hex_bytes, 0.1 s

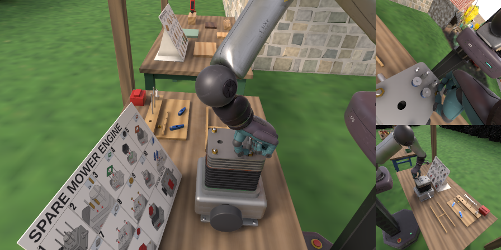R 164 414 448, 0 100 0, 97 0 23, 2, tips 16 34 106, 18 58 108, 7 43 71, -10 40 63, -21 39 56. Base. Camera 628, 1 59 81, 100 -3 0

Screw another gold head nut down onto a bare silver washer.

800800800800800800FFF80A80E7F48087F07F68008008008018057F480180A7F4800800800
